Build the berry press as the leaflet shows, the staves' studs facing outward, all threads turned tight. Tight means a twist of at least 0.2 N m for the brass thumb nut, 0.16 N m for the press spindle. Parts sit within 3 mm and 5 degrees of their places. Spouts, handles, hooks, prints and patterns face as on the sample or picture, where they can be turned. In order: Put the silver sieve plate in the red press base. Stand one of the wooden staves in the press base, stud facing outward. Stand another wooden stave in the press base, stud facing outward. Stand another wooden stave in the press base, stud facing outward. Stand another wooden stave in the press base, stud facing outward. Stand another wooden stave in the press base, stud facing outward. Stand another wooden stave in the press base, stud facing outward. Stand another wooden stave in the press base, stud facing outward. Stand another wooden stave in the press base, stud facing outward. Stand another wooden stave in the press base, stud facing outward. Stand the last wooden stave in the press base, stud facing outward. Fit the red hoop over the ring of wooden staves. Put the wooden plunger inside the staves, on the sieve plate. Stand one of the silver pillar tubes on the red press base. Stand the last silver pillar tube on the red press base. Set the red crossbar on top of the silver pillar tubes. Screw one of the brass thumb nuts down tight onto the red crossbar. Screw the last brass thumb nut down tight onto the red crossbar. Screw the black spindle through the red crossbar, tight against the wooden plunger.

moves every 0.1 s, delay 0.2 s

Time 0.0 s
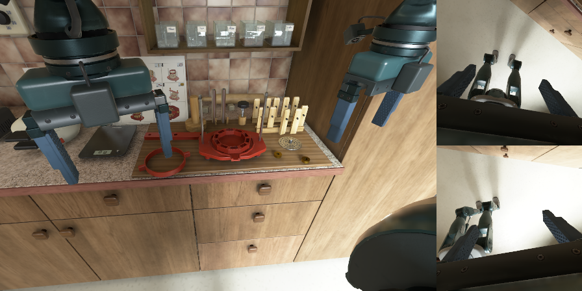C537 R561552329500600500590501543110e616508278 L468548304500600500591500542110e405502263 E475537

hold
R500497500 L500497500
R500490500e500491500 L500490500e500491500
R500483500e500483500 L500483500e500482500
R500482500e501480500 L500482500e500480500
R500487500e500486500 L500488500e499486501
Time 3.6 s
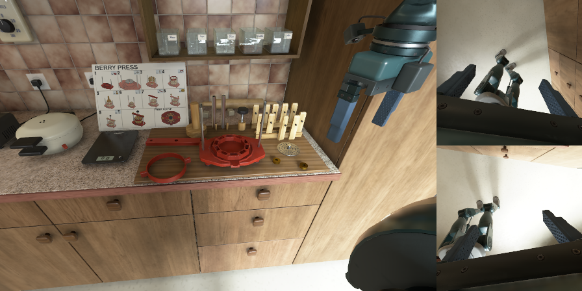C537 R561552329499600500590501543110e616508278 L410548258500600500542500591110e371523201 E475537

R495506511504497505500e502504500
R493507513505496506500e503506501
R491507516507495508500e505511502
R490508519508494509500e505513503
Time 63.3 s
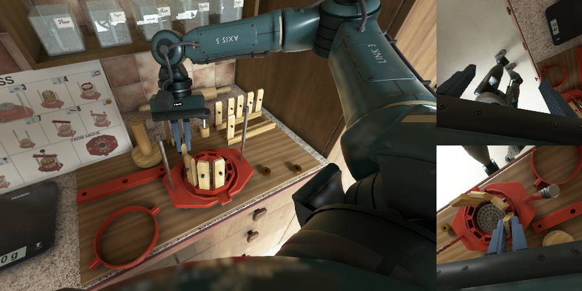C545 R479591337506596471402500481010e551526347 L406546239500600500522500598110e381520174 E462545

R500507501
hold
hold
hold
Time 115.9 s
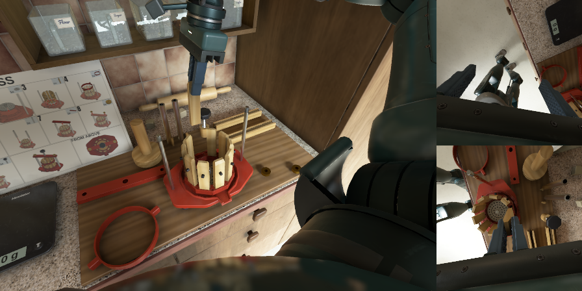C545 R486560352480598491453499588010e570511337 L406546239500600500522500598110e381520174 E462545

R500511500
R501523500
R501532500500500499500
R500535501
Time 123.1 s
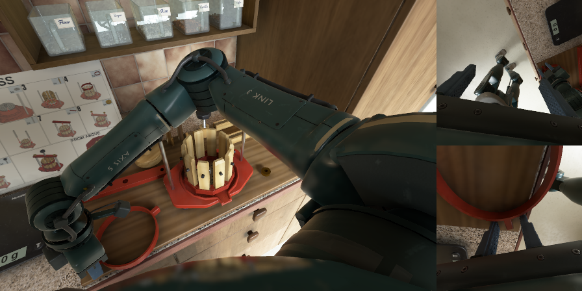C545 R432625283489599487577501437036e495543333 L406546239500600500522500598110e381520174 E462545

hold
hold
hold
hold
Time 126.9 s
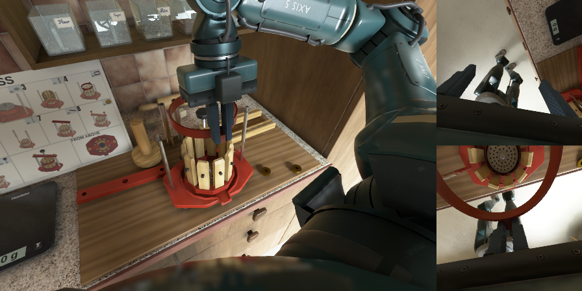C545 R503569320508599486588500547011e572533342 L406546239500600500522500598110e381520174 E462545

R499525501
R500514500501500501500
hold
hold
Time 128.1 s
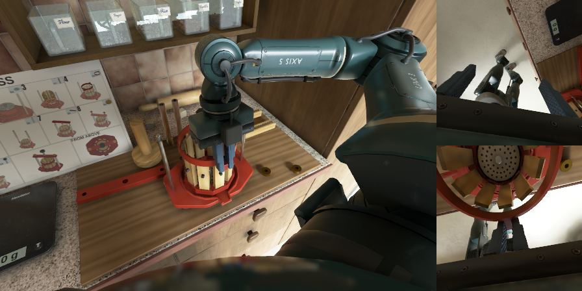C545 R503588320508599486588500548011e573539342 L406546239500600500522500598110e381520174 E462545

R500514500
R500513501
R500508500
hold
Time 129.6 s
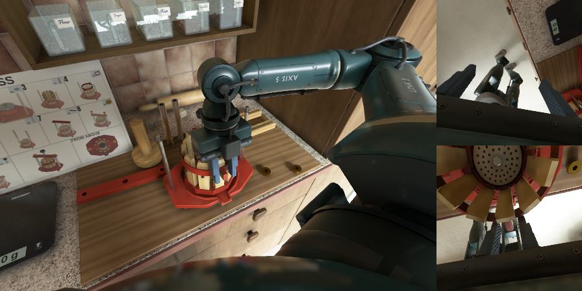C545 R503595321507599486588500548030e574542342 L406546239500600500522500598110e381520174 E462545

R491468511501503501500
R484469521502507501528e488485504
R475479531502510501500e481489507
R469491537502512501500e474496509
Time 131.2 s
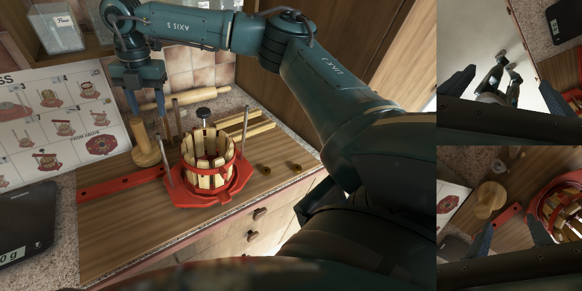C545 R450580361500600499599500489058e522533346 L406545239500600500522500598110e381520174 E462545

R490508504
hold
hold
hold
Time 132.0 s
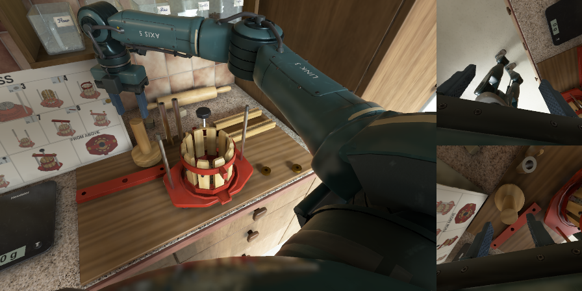C545 R442587364500600501598500482058e515536344 L406545239500600500522500598110e381520174 E462545

R500520500
R500518500
R500511500
hold
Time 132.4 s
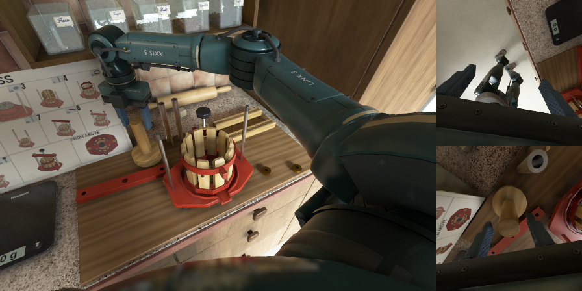C545 R442596364500600501598500482058e516540344 L406545239500600500522500598110e381520174 E462545

hold
R500500500500500501460
R500500500500500500460
R500500500500500500460
R500500500500500500460
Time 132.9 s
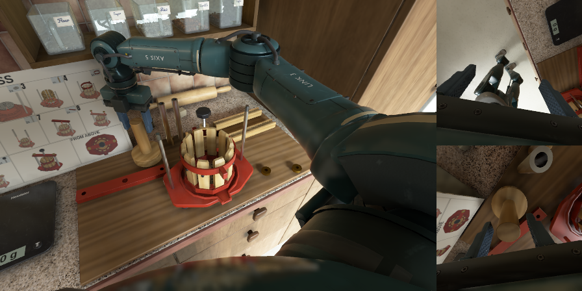C545 R442597364499600501598501482050e516540344 L406545239500600500522500598110e381520174 E462545

R500500500500500500463
hold
hold
hold
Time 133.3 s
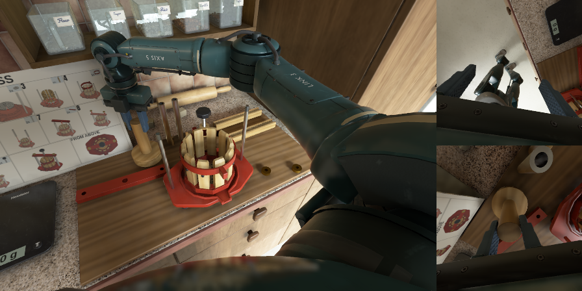C545 R442597364500600501598500482034e516540344 L406545239500600500522500598110e381520174 E462545

R501488500
R503475499
R507461496
R513455493
R518453491e521475503
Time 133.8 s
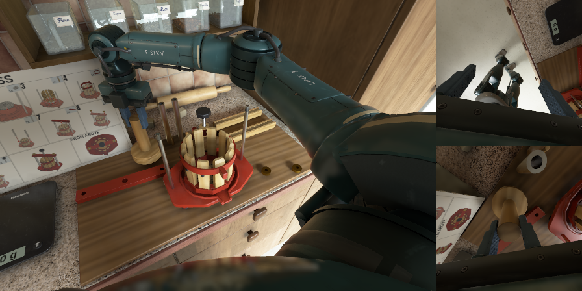C545 R443590363500600501598500482034e517536344 L406545239500600500522500598110e381520174 E462545

R523454489
R525456488500499500500
R525456487
R526456487
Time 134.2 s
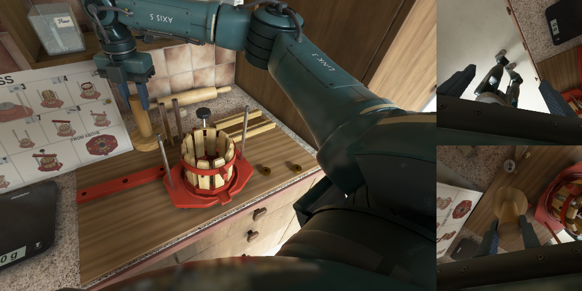C545 R451572359500600501598501482034e527527346 L406545239500600500522500598110e381520174 E462545

R528459486e525474497
R534471484e533480498
R541484481500499500500e541487498
R546493478e546492496
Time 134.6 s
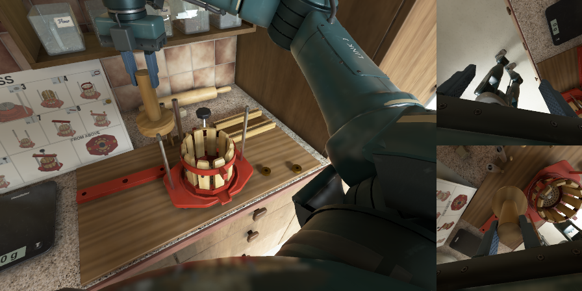C545 R463554354499600502598501483034e538518345 L406546239500600500522500598110e381520174 E462545

R547497478e546495494
R545498478
R541500480499499499500
R531505485
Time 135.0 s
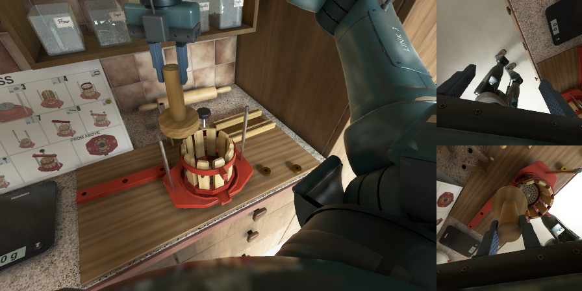C545 R481551345499600502599501484034e557517343 L406546239500600500522500598110e381520174 E462545

R519509491
R508507496
hold
hold
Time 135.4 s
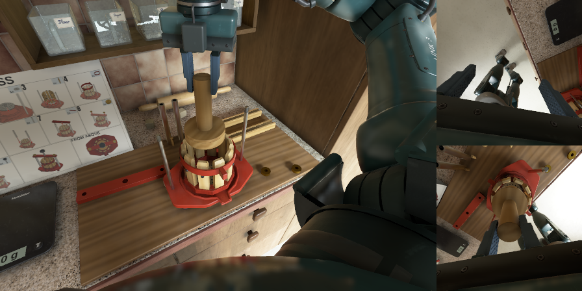C545 R493554340500600501599500484034e566520342 L406546239500600500522500598110e381520174 E462545

hold
R500509500
R500519500
R501528500
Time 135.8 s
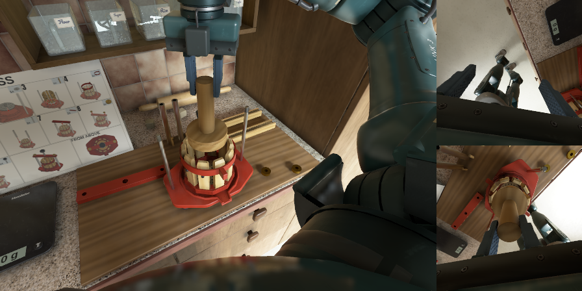C545 R493555340500600501599500484034e566521342 L406546239500600500522500598110e381520174 E462545

R500533501
R500535501
R500534500
R500531500e505508500
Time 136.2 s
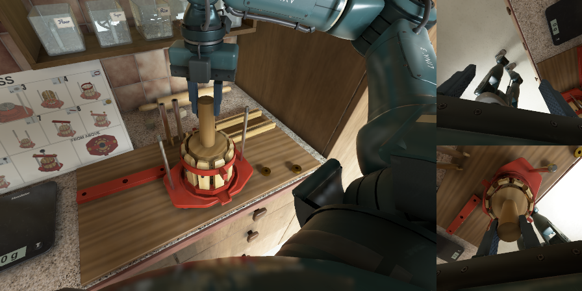C545 R493568340500600501599500485034e568526342 L406546239500600500522500598110e381520174 E462545

R500528500
R499524500
R500522500
R500519500
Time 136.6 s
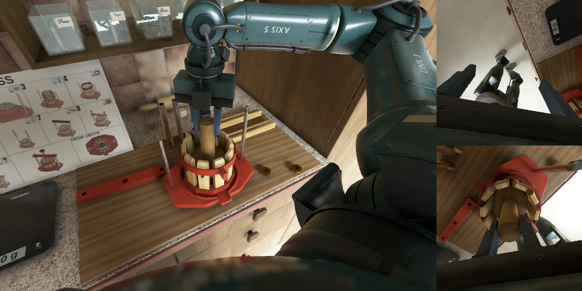C545 R493580340500600501599500485034e569530343 L406545239500600500522500598110e381520174 E462545

R500516500
R500509500
hold
hold
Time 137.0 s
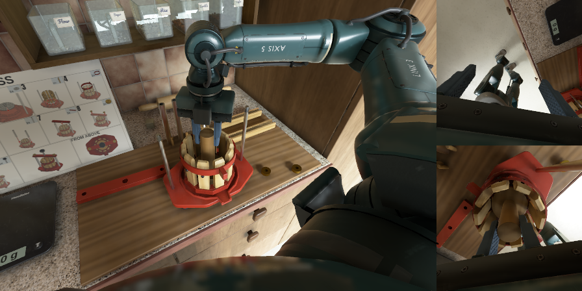C545 R493587340500600501599500485034e569532343 L406545239500600500522500598110e381520174 E462545

R500502500500500500518
hold
hold
hold
hold
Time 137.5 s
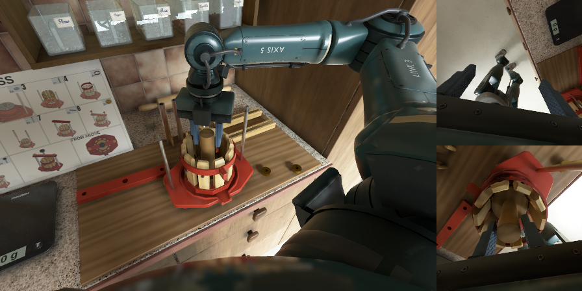C545 R493587340500600501599500485051e569532343 L406545239500600500522500598110e381520174 E462545

hold
R500487500
R500474501500501501486
R495468508500503501500
R490471518499506500500
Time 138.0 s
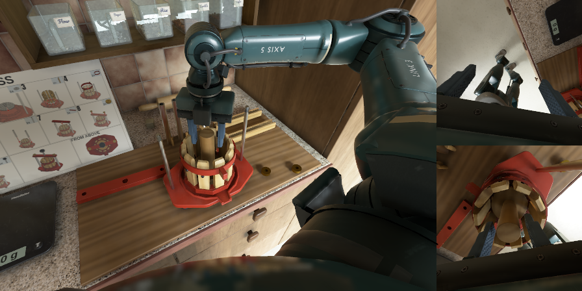C545 R493584340500600501599500485052e569531343 L406545239500600500522500598110e381520174 E462545

R481482532499510499500
R476494542500514500500e472493507
R473502547500516500500e469494507
R473504548501516500500
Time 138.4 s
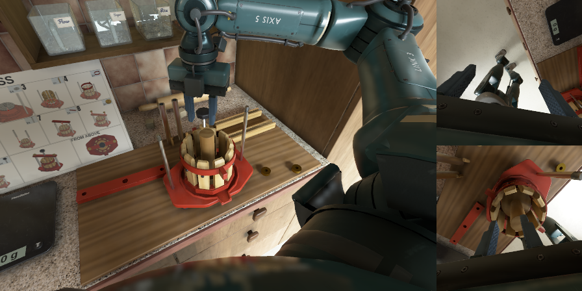C545 R487574350500600500596500474038e561527345 L406545239500600500522500598110e381520174 E462545

R473505548501516500500
R473505547501517500500
R473505546501516500500
R475506543501515501500
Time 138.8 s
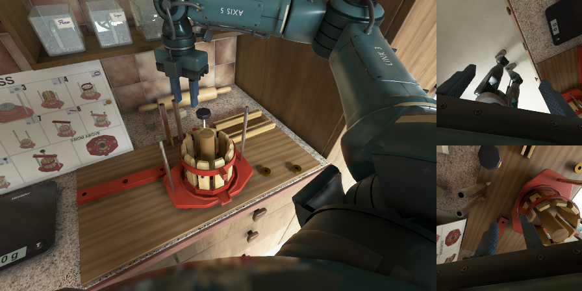C545 R476576369500600500588500452038e546527347 L406546239500600500522500598110e381520174 E462545

R481510533501511501500
R489513521501507500500
R495509510
hold
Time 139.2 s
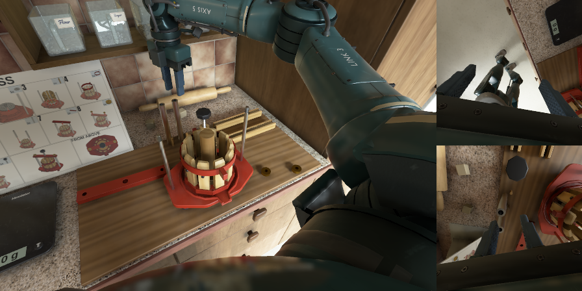C545 R467579384500600500577500436038e532529347 L406546239500600500522500598110e381520174 E462545

hold
hold
R499509500
R498518500
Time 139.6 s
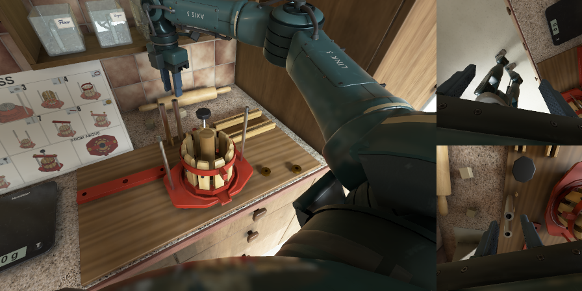C545 R466580386500600501576500435038e531529347 L406546239500600500522500598110e381520174 E462545

R498523500
R499521500
R500520500
R500519500
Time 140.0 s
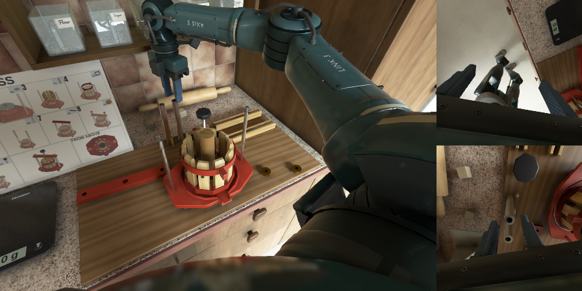C545 R465587386500600501576500435038e531533347 L406546239500600500522500598110e381520174 E462545

R500518500
R500515500
R500509500
R500503500
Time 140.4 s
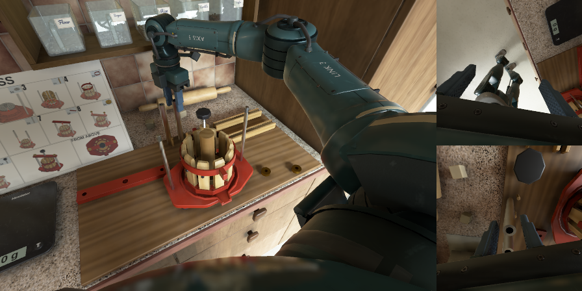C545 R465595386500600501576500435038e531536348 L406546239500600500522500598110e381520174 E462545

hold
R500500500499500501462
hold
R500500500500500500500
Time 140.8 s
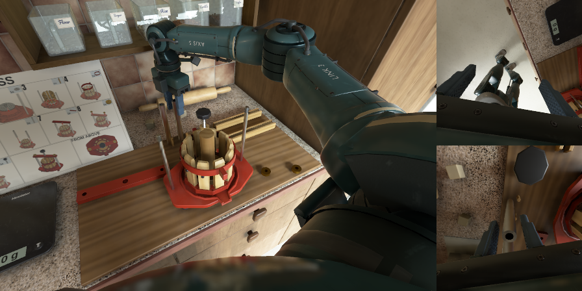C545 R465597386500600501576501435038e531537348 L406546239500600500522500598110e381520174 E462545

R500500500
hold
hold
hold
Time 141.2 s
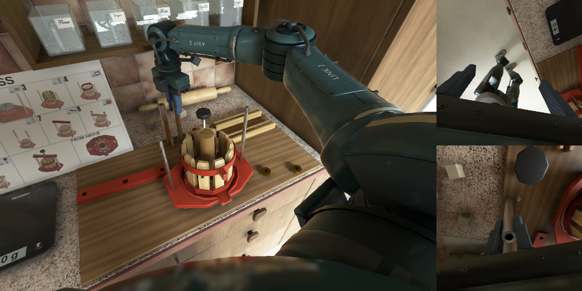C545 R465597386500600501576501435018e531537348 L406546239500600500522500598110e381520174 E462545

hold
R500488500
R500474500
R502461498
R505455496e505477498
R514455490e518476498
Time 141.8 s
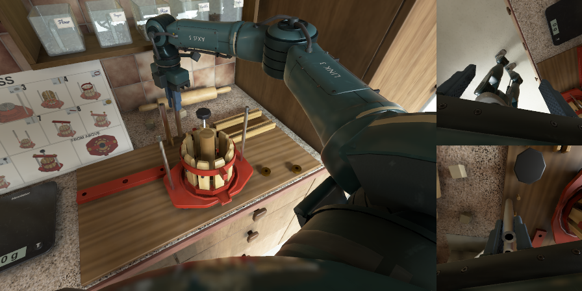C545 R466590386500600501576501435018e532533348 L406546239500600500522500598110e381520174 E462545

R524459483
R531464479501500500500
R533466478
R533467477
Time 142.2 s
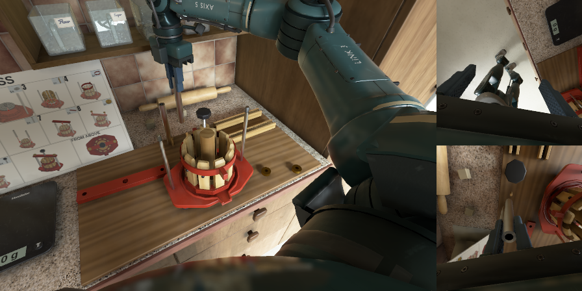C545 R473572381500600502576501435018e543524347 L406546239500600500522500598110e381520174 E462545

R533467476500500500500
R534467476
R534466477501500500500
R534466477
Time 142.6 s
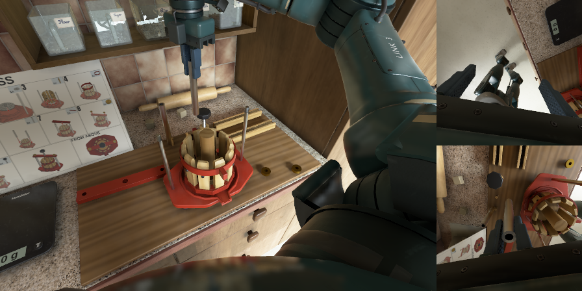C545 R487558371499600503576502435018e558521344 L406546239500600500522500598110e381520174 E462545

R533467477501500500500e529489487
R533467477e530483483
R533467477e529481480
R534471476500500501500e529487480
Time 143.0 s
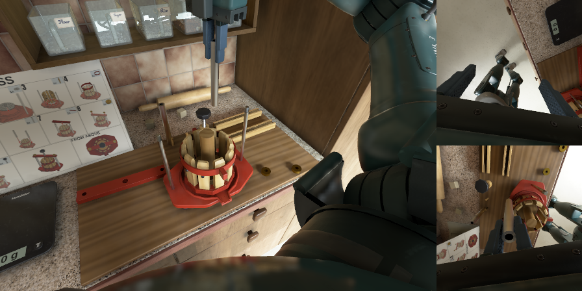C545 R501544362499600505576504435018e571516339 L406546239500600500522500598110e381520174 E462545

R533478478501500501500e528494482
R526491483e522501487
R516502489
R507505495
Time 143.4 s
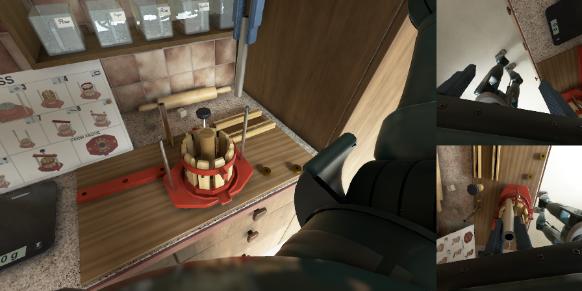C545 R515533353498600507576506435018e582513331 L406546239500600500522500598110e381520174 E462545

R502502499
hold
hold
R500506500
